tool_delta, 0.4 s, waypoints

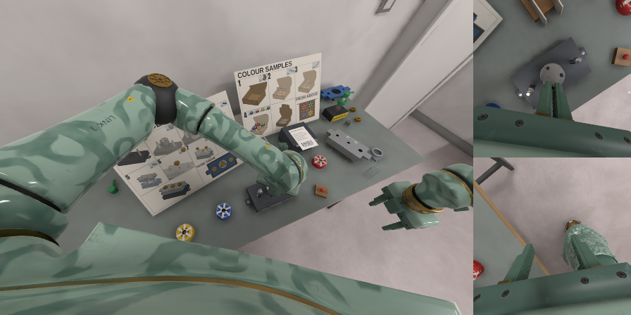R 443 519 137, 0 100 -1, 9 -1 -100, 63. L 125 504 227, 12 96 27, 92 0 -40, 5. Base. Camera 612, 0 83 56, 100 0 0

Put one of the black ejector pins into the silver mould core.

R500500500 L496496511499500500496 B500500500
